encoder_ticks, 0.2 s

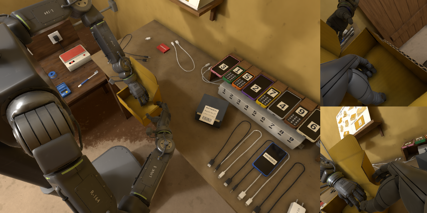R joints -15 46 -19 108 -48 29 148, 377 -137 964, -5 94 -33, 98 11 17, 55, tips 13 6 104, 17 75 105, 3 72 105, -10 73 102, -23 75 92. L joints 88 16 -144 98 8 0 69, 386 9 865, 0 0 -100, -1 100 0, 46, tips 12 -9 105, 19 -68 105, 3 -67 105, -11 -69 102, -23 -71 92. Torso joints 851. Base. Camera 167 -533 1668, 29 46 -84, 77 -64 -9
1874,2570,1833,3274,1498,2378,3735,55,13,6,104,17,75,105,3,72,105,-10,73,102,-23,75,92,3050,2228,414,3162,2136,2043,2830,46,12,-9,105,19,-68,105,3,-67,105,-11,-69,102,-23,-71,92,851,0,0,2048

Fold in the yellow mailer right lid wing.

1858,2530,1805,3314,1465,2283,3716,53,13,5,105,18,71,106,3,72,105,-10,73,102,-23,75,92,3024,2229,418,3140,2129,2048,2822,29,15,-23,103,19,-60,105,4,-69,106,-11,-69,102,-23,-71,92,849,0,0,2048
